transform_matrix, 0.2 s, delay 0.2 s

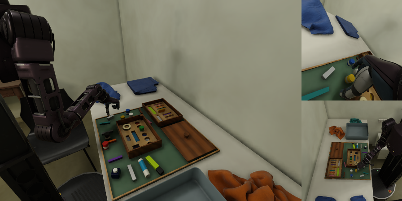R 350 -61 90, 0 1 -100, 100 8 0, 42, tips 13 2 105, 12 77 105, 5 36 62, -9 34 56, -18 33 49. Base. Camera -45 -729 573, 64 59 -49, 66 -75 -3
matrix: -0.075 0.997 0.000 0.350 0.997 0.075 0.006 -0.061 0.006 0.000 -1.000 0.090; gripper: 0.042; thumb: 0.013 0.002 0.105; index: 0.012 0.077 0.105; middle: 0.005 0.036 0.062; ring: -0.009 0.034 0.056; little: -0.018 0.033 0.049
base: 0.000 0.000 0.000

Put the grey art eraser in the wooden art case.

matrix: 0.041 0.999 -0.002 0.351 0.999 -0.041 0.004 -0.014 0.004 -0.002 -1.000 0.049; ring: -0.009 0.034 0.055; little: -0.018 0.033 0.050
